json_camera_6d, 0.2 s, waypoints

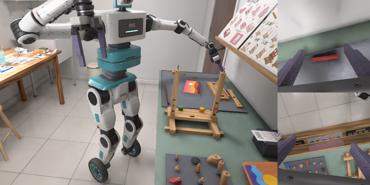R -183 -136 793, 10 92 38, 45 -38 81, 128. L 715 -172 1637, 54 81 25, -22 42 -88, 94. Base. Camera 1379, 3 -90 -44
{"right": {"position": [-0.183, -0.136, 0.793], "rotation": [-0.886, -0.093, 0.454, 0.454, -0.377, 0.808], "gripper": 0.128}, "left": {"position": [0.715, -0.172, 1.637], "rotation": [0.815, -0.415, -0.404, -0.222, 0.421, -0.880], "gripper": 0.094}, "base": [0.000, 0.000, 0.000]}

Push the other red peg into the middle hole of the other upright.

{"right": {"position": [-0.183, -0.136, 0.793], "rotation": [-0.886, -0.094, 0.454, 0.454, -0.377, 0.808], "gripper": 0.128}, "left": {"position": [0.714, -0.159, 1.644], "rotation": [0.815, -0.416, -0.404, -0.221, 0.421, -0.880], "gripper": 0.094}, "base": [0.000, 0.000, 0.000]}
